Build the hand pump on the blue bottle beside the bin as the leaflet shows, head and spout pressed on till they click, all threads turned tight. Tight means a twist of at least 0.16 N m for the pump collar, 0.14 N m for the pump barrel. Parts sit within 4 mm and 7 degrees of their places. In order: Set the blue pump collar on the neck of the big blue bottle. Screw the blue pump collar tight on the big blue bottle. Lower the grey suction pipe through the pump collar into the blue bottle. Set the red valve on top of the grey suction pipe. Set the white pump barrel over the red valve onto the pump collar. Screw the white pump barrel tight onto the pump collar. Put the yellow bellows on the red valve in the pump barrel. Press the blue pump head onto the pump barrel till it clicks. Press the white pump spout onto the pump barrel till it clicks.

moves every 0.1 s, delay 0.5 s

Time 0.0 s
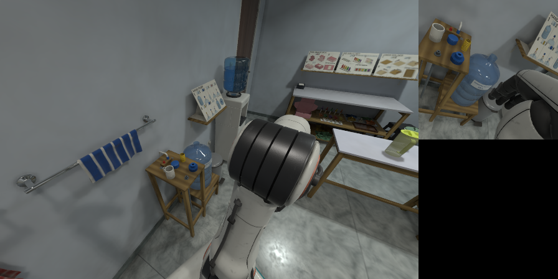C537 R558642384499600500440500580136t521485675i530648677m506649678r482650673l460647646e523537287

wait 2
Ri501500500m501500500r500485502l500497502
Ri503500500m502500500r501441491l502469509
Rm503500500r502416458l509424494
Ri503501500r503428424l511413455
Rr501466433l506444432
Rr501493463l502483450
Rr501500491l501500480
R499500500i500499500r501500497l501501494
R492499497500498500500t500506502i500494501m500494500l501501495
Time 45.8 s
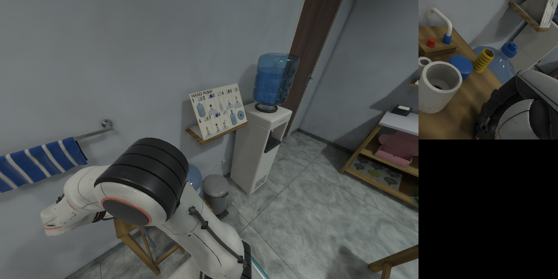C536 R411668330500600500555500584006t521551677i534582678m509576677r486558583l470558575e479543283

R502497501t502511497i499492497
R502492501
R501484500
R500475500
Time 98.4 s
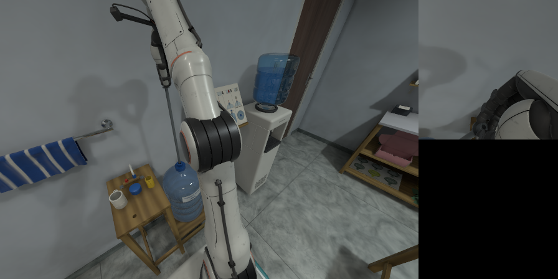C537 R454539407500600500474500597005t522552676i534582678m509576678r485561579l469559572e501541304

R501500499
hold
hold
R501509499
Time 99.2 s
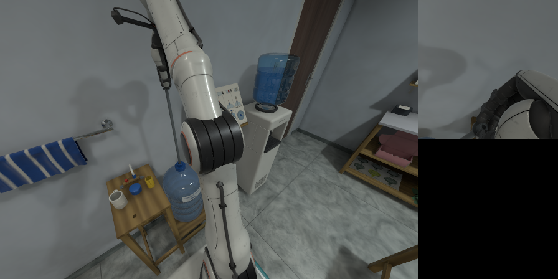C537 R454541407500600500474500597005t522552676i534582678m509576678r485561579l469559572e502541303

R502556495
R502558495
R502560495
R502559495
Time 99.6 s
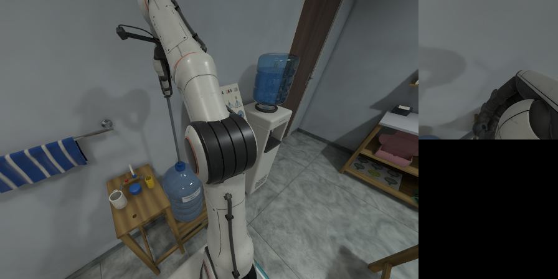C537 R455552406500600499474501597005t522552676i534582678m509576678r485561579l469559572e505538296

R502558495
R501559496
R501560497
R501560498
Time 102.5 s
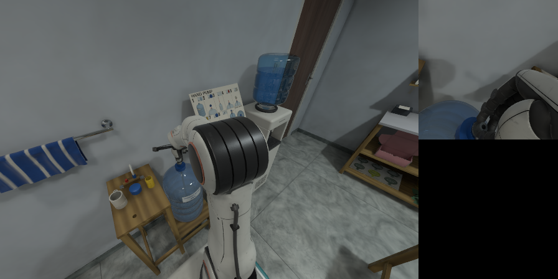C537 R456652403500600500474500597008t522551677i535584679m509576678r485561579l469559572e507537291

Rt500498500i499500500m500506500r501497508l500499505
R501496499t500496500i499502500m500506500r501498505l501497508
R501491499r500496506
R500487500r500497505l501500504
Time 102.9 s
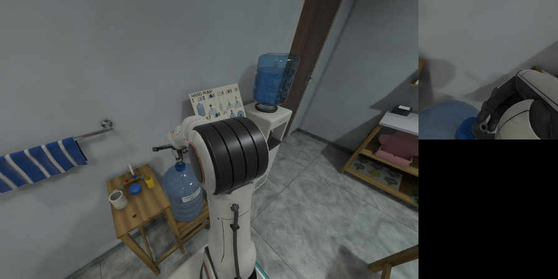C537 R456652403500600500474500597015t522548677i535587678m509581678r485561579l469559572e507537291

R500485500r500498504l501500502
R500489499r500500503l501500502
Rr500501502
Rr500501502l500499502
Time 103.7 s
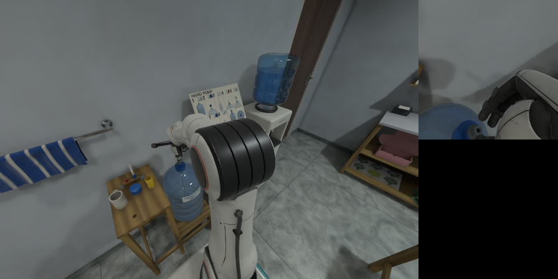C537 R455646403500600500475500597024t521544677i534589678m509589678r486555591l470556583e509537288

Rt499486503i499518504m499489492
Rt499466503i495538503m498474466
Rt500451499i491549498m499475445
Rt501457496i492541494m501484445
Rt501472495i493523494m502498463
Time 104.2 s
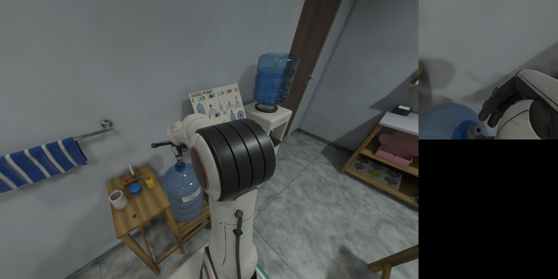C537 R455646402500600500474500597024t521544677i534589678m509589678r486557593l469555585e509537288

Ri496509497
Rt500495499m500501493
hold
hold
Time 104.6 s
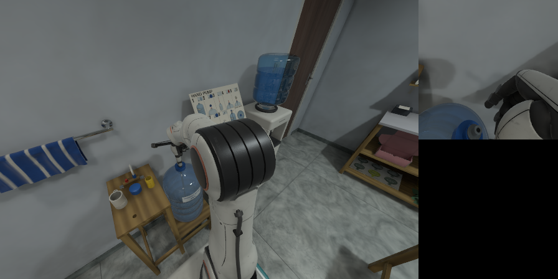C537 R455646402500600500475500597073t521504679i527634680m507562632r486557593l469555585e509537288

hold
hold
hold
hold
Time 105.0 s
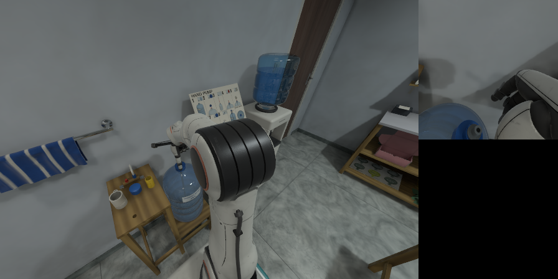C537 R455646402500600500474500597100t521484675i522649676m509562606r486557593l469555585e509537288

hold
R501487500t500509501i499489502
R498475499500498500500t500514501i499483502
R483475493501490499500t500515501i500483501
R466485486502481499500t500512500i500488500
R453497481502474498500t500513500i500488500
R447506479502470498500t500513500i500487500
R444511479502469499500t500513500i500488500
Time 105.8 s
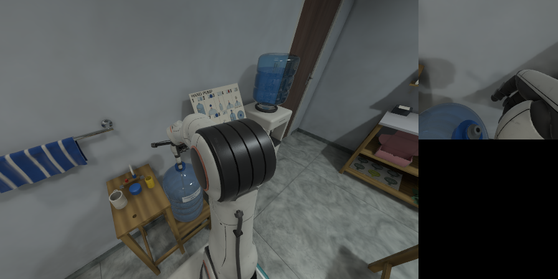C537 R456645402500600500474500597097t521486676i522646677m509562606r486557593l469555585e509536287

R444512478502469500500t500511500i500488500
R445512478502469500500t500510500i500488500
R445512478502468500500t500510500i500488500
R445511478502469500500t500510500i500488500
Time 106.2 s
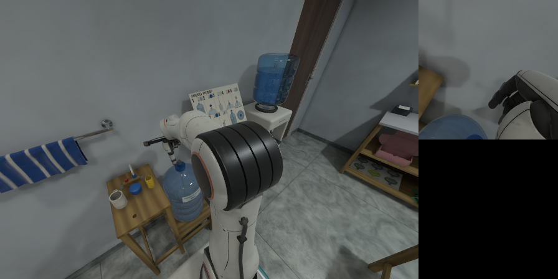C537 R440638397503600503446499584065t521507677i521624678m509562606r486557593l469555585e508536287

R446511478502470500500t500510500i500488500
R448510479501470500500t500510500i500488500
R452511481501472501500t500510500i500489500
R465514486501480501500t500511500i500494500
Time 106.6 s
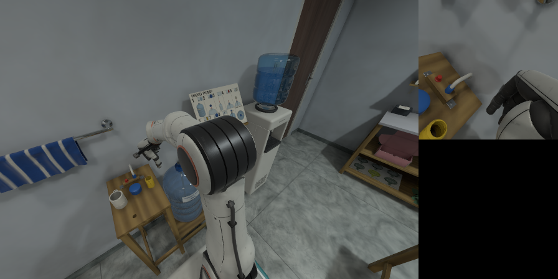C537 R419643389504600508417499555045t521519677i521610678m509562606r486557593l469555585e502538293

R481517491500489501500t500511500i500496500
R493511496499495502500t500508498i501490497m500500498r500501499l501500499
R498504499t499500500i500498500m500501500r500501500l501500500
R501499500t500501500i500498500
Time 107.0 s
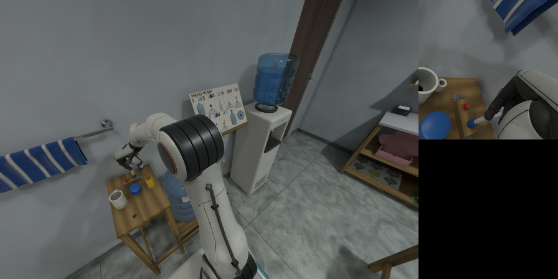C537 R395647380503599513401501512026t521531677i522596678m509561606r486557593l469555585e491543302

Rt501514497i502489497m500500498r500500498l500501498
Rt500501500i499502500m500500501r500500501l500501500
Rt500499501m500500501l500500501
Ri498509502l500499501
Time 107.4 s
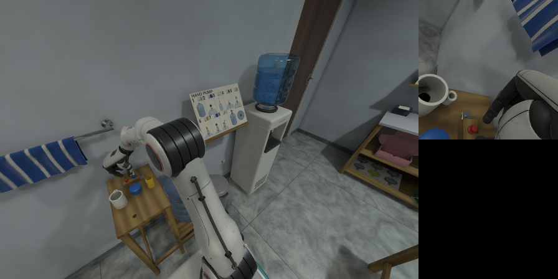C537 R385653376500599514400501491009t522544676i522588678m509561605r486557593l470555585e484547307

R501499500
Rt500499500
hold
R502499500
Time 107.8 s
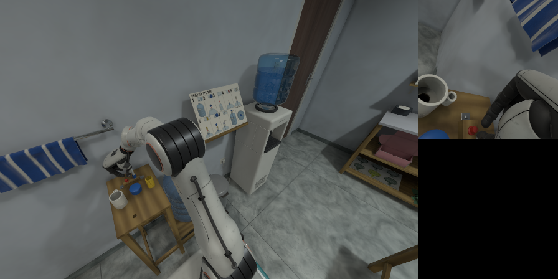C537 R384654376499599514400500491000t522552675i523579676m509562604r486557592l470556583e484547307

hold
R500502500
R497506501
R495511501
R496514500
R498515500
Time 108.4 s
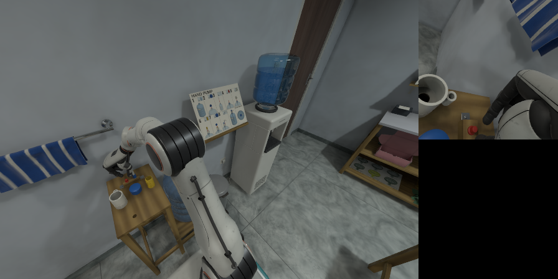C537 R385654376499599514400500491009t521545677i522587678m509562606r486557594l470555584e484547308

R500513500501500500500
R501511500
R501505500
R501501500
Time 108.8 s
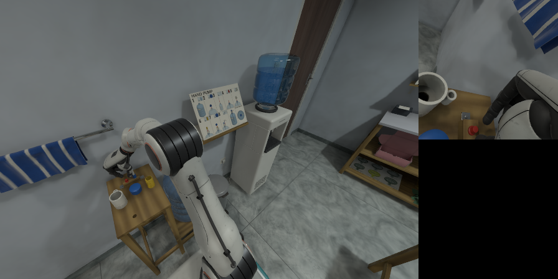C537 R383656376499599514400500491009t521545677i522587678m509562606r486557594l470555584e482548309

hold
hold
Rt500503500i500499501
Rt500505500i500497501
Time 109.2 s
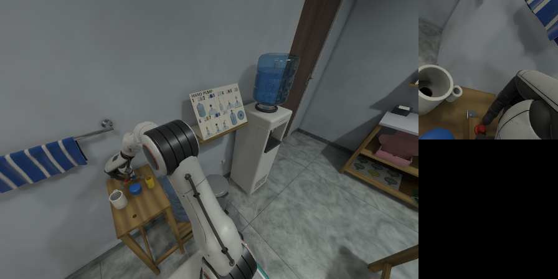C537 R382663376499599514400501491009t521545677i522587678m509562606r486557594l470555584e480550311

Rt500505500i500496500
Rt500505500i501494500
Rt500505500i501493500
hold
Rt500501500i500497499m500500499
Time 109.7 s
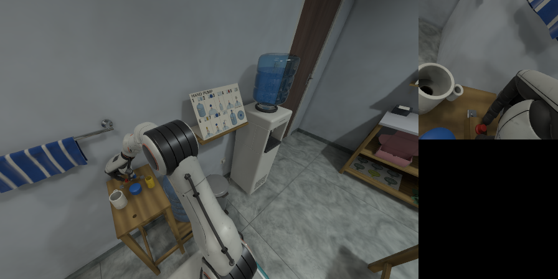C537 R382663376499599514400500491006t521547677i522586679m509562606r486557594l470555584e480550311

Rt501505498i501494497m500500497r499500498l501501498
Rt501507497i501493497m500499495r500500496l501501496
Rt501508498i501492498r500500496
Rm500500495r500500496l501501496
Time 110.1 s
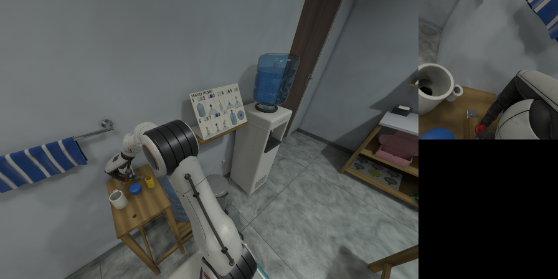C537 R382663376499599514400500491000t521551677i522582679m509562606r486557594l470555584e480550311

Rm500500495r500500496l501501497
Rr500500496l500501497
R501499500m500500496r500501496l500501497
R501495500m500500496r500501496l500501497
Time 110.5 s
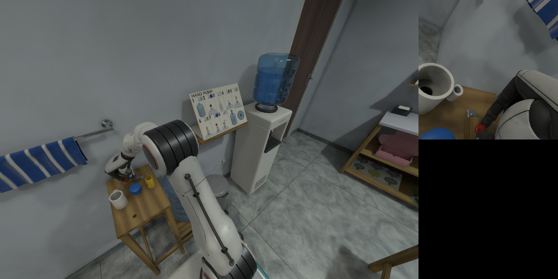C537 R382663376499599514400500491000t521551676i523580678m509562602r486557591l470556582e480550311

R501490500
R501485500m500501496r499501497l500501498
R501482500
R501475499
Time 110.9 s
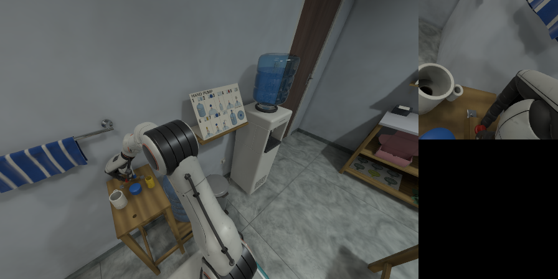C537 R382663376499599514400500491000t521551677i523580679m509562597r486557587l470557578e480550311

R505470500500501500500r500502499
R520470507500504500500
R537476514500507500500
R551483519499509500500
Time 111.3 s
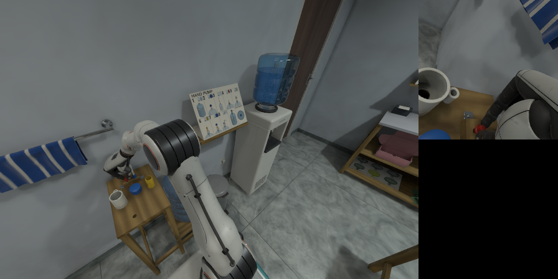C537 R382659377499599514400500491000t521551677i523580679m509563593r486558583l469559575e481549310

R557490521499510499500
R560494523500511499500
R559494522500511499500
R559494522500510499500
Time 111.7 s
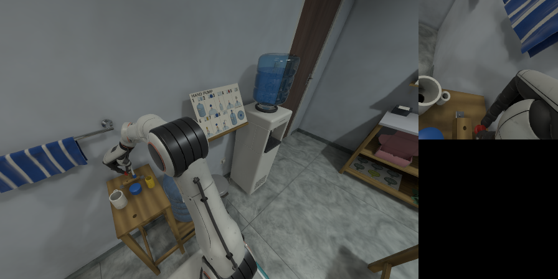C537 R388647379499599515400500495000t521551677i523580679m509563592r486560582l469559574e486546306

R560494522500510499500
R559495522500511498500
R560494522500511498500
R558494521500511499500
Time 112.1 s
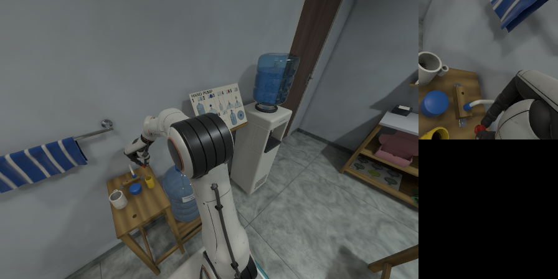C537 R412643388501599514401499511000t521551677i523580679m509563592r486560582l469559574e497541301

R553496520500510499500
R540504515500507498500
R525511509500504498500
R511510504
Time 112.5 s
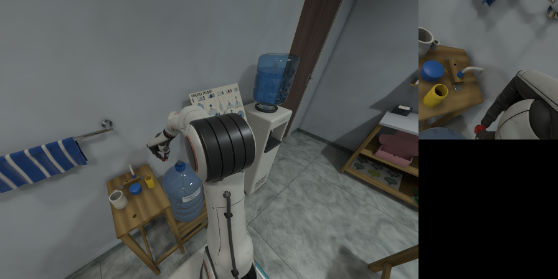C537 R441640399503599514404499528000t521551677i523580679m509563592r486560582l469559574e507538296

hold
hold
hold
hold
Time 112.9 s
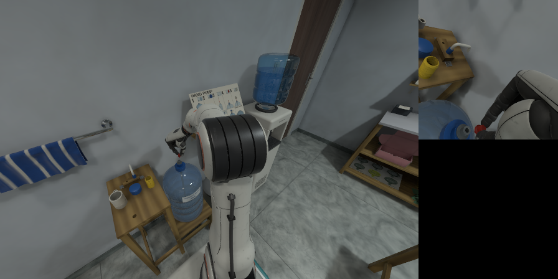C537 R457640405504599513408499538000t521551677i523580679m509563592r486560582l469559574e509538295

hold
R500499499
hold
hold
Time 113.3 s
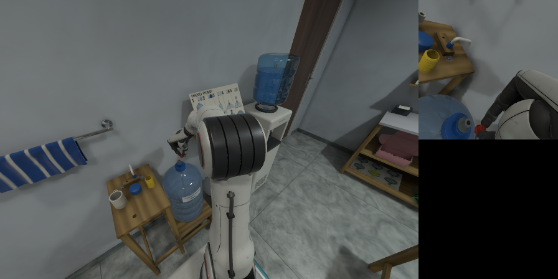C537 R459642406506599513408500539000t521551677i523580679m509563592r486560582l469559574e509538297

R500500499
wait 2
R497500497
R493500495
R491500494
R492500495
R495501496
R497501497
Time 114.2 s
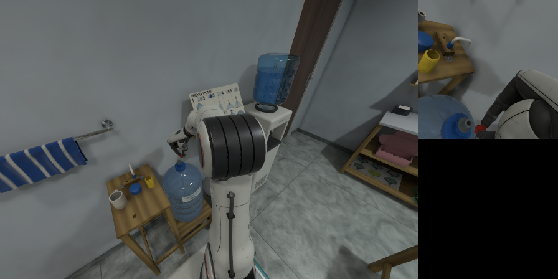C537 R459642406506599513408500539000t521551677i523580679m509563592r486560582l469559574e509538297

R499502498
R500504499
R500505500
R500504500
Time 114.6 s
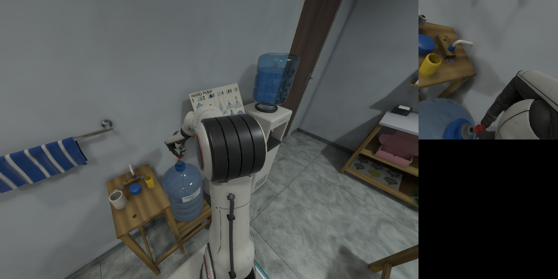C537 R455643404506599513408500539000t521551677i523580679m509563592r486560582l469559574e509538296

R501504499
R501504499
R501504499
R500504499
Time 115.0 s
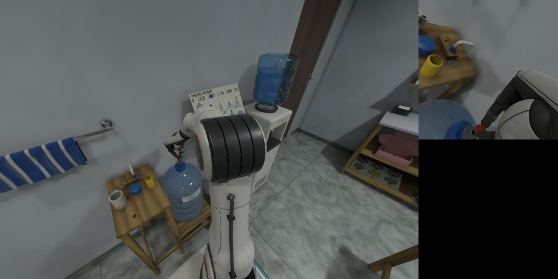C537 R454644403506599513408500539000t521551677i523580679m509563592r486560582l469559574e509538296

R500503500
hold
R501500499
R501500499
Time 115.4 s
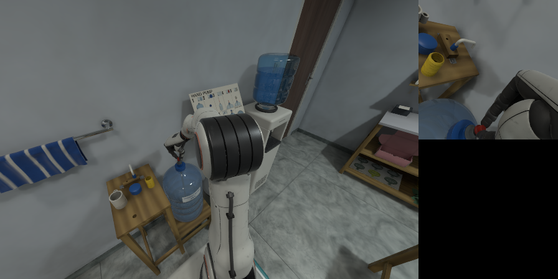C537 R454646403506599513408500539000t521551677i523580679m509563592r486560582l469559574e508538297

hold
hold
hold
Rt502507498i501496499
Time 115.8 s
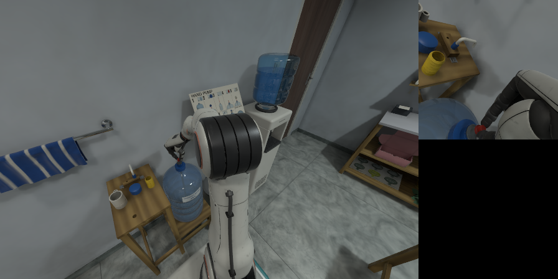C537 R454648403506599513408500539000t521551677i523580679m509563592r486560582l469559574e508538297

Rt501495501i500511502m500498508
Rt501476504i501534504m498502543r500499502l501499501
Rt498451502i506553502m497543578r500497505l501499502
Rt500449500i509552498m496574574r500498509l501497507
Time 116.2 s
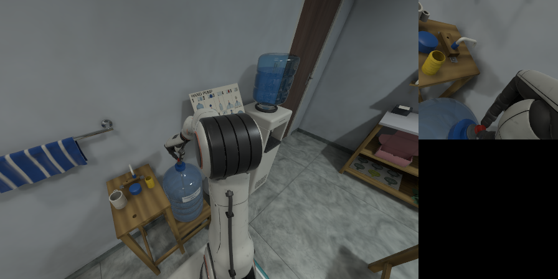C537 R454648403506599513408500539000t521551677i523580679m509563592r486560582l469559574e508538297

Rt500461496i508528497m501581542r500500506l500498505
Rt501476495i506518495r500500505
Rt500487497m503522500r500500503l500500502
Ri502507498l500500502
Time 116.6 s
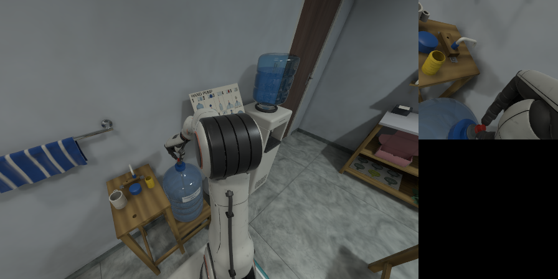C537 R454648403506599513408500539009t522545678i523592681m509560604r486560582l469559574e508538297

Rr500500503l500500502
R500498499t500506501i500494501m500498499r500499502l501500503
R496493496500498500500t500511501i500487501m500492500
R489487491499494500500t500515501i500487501m500488500
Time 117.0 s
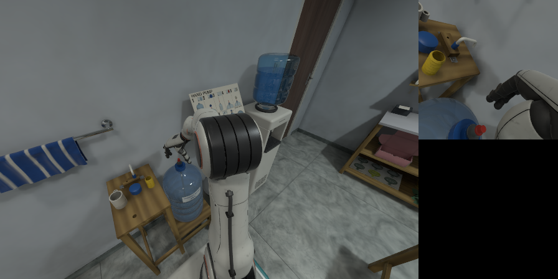C537 R454648403506599513408500539129t522491677i532642679m507642679r486558590l469556580e508538297

R477489481498488500500t500513500i500489500m500487500
R465496472498482500500t500512500i500489500m500488500
R457500466497478499500t500513500i500489500m500488500
R455500464496476500500t500514500i500489500m500488500
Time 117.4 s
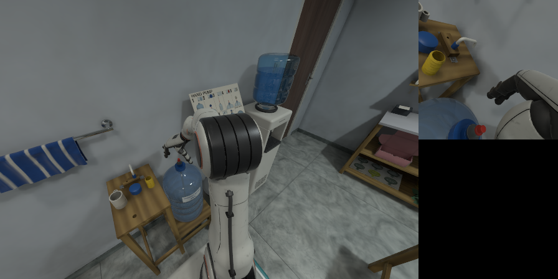C537 R454648403506599513408500539136t522486676i534647678m509648678r486557593l469556583e508538297

R454500463496475500500t500512500i500489500m500488500
R455500464496476500500t500510500i500489500m500488500
R453501463496476500500t500502500i500496500m500490500
R454501464496476501500t500502500i500495500m500495500
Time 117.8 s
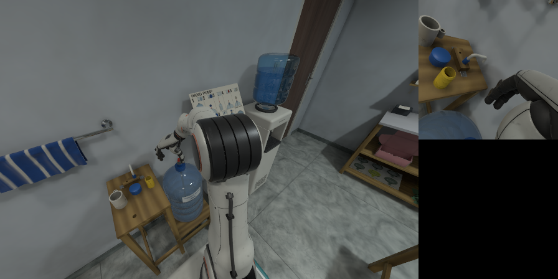C537 R444644395504599512403501522107t522503677i534630678m508633678r486557594l470556585e507538296

R454501464496476501500i500498500m500499500
R454500464496476500500t500514499i499492499m500495499r500501497l500500498
R456500465496477500500t500502500i500499500m501499500r499500500l500499500
R458500466496478501500t500510499i500495499m500493499r500500498l500500499
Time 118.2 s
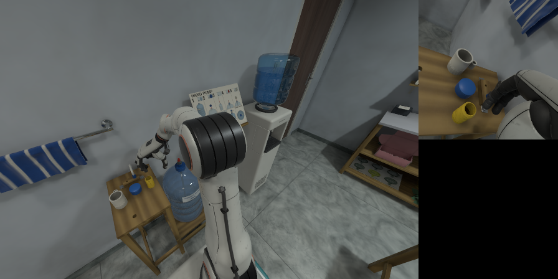C537 R424644380502600509401503486078t522518677i534616678m508618678r486557594l470556585e501540300

R465501472496482501500t499494500i501503500m500501500r500500502l500500501
R473500479497486500500i500502500r500500501
R486500488498492501500
R496499495
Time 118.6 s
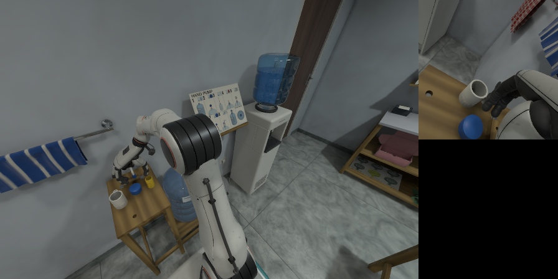C537 R404645364501600505413503451069t522522677i534611678m508613678r486557593l470556584e491544306

hold
hold
hold
hold
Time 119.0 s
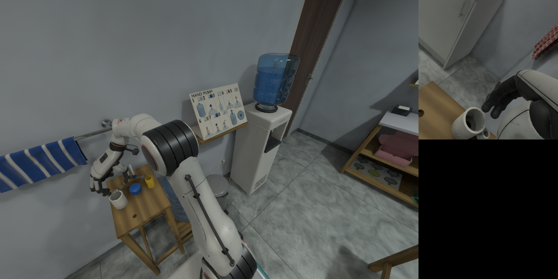C537 R389645352501600501430501429065t521524676i534610678m509610677r486557594l470556584e479550310

hold
R502499501
hold
hold
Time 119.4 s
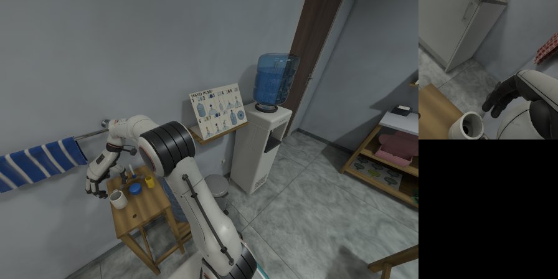C537 R387645350500600500432500427068t521522676i533611678m509611677r486557594l469556584e478551310

hold
R501504495
R501510490500500499500
R501514489
R502516491
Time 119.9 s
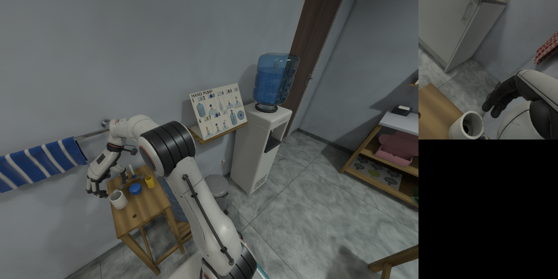C537 R387645351500600500431500427068t521522676i533611678m509611677r486557594l469556584e478551311

R502517494
R501514497t501503500i500497500m500498500
R501509499t501509500i500492500m500493500
R501503500t500512500i500488500m500489500
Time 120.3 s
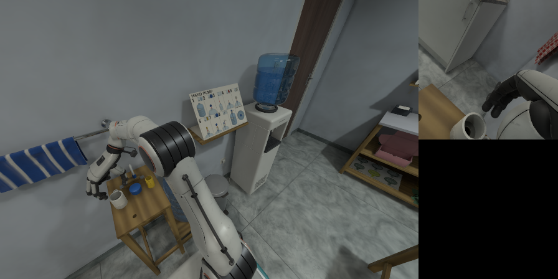C537 R387648348501600500431500427068t521522676i533611678m509611677r486557594l469556584e478551310

R501500500t500511500i500488500m500489500
Rt500501500i500499500m500501500
Rt502516497i499494498m500496498r500501497l501500498
Rt503533491i498487496m500489495r500500496l501501496
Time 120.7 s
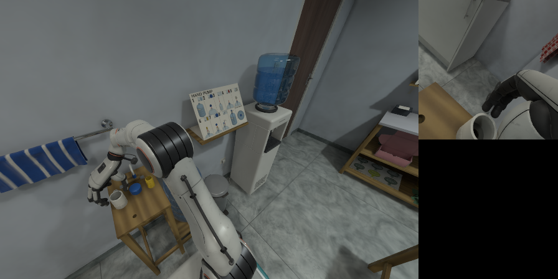C537 R388655346501600500431500427068t521522676i533611678m509611677r486557594l469556584e477551310

R501497500t504539488i498481495m500483494r500500496
R501486500r500500496l501501496
R502474501500501500500t503538488i497477494m499480494r500500496l501501497
R509464507500505500500r500501496l501501497
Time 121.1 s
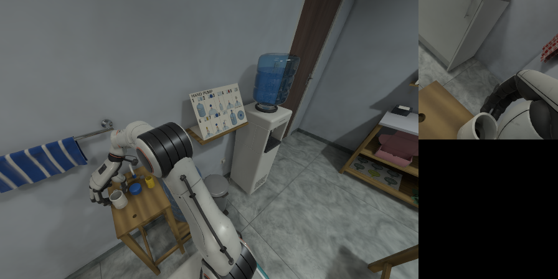C537 R388656346501600500431500427052t521529677i534602679m509602678r486557594l469556584e477552310

R519462515500511500500r500501496l500501497
R532470524500520500500
R541481532500527500500t503539488i498477495m500482495r500501496l500501497
R545488536500529500500
